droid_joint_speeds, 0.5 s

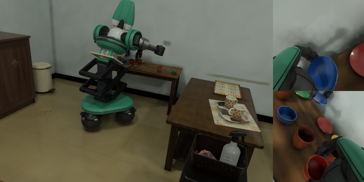R joints 96 37 -84 109 47 -58 39, 579 9 566, 0 0 -100, 77 64 0, 51, tips 16 11 125, 24 77 125, 6 78 125, -10 42 58, -22 41 53. L joints 91 49 -70 91 38 -67 62, 718 254 568, 1 1 -100, -96 -27 -1, 81, tips 15 0 125, 23 -96 125, 6 -96 125, -10 -42 57, -22 -41 52. Torso joints 13. Base. Camera -1544 -1290 1183, 79 48 -38, 54 -84 8

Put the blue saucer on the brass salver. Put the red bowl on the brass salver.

[0.12, -0.58, 0.09, -0.30, -0.20, -0.53, 0.60, 0.62, 0.000, 0.000, 0.000, 0.000, 0.000, 0.000, 0.000, 0.000, 0.000, 0.000, 0.000, 0.000, 0.000, 0.000, 0.000, -0.01, 0.47, 0.18, 0.48, 0.14, -0.30, 0.21, 0.31, 0.000, 0.000, 0.000, 0.000, 0.000, 0.000, 0.000, 0.000, 0.000, 0.000, 0.000, 0.000, 0.000, 0.000, 0.000, 0.000, 0.000, 0.000, 0.000]
